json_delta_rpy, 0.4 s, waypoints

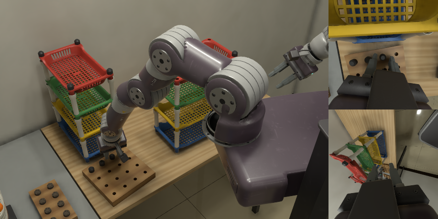R 390 -88 346, 32 50 -80, -78 -34 -53, 35. L 440 480 59, 34 7 -94, 21 -98 0, 34. Base. Camera -505 431 1037, 76 -12 -64, -17 -98 -2

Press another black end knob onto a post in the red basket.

{"right": {"position": {"x": 0.3, "y": 0.1, "z": -0.1}}, "left": {"position": {"x": 4.8, "y": 0.9, "z": -13.9}, "rotation": {"roll": -0.1, "pitch": 0.1, "yaw": 0.4}}, "base": {"forward": -0.1, "left": 0.1, "turn_left": 0.0}}
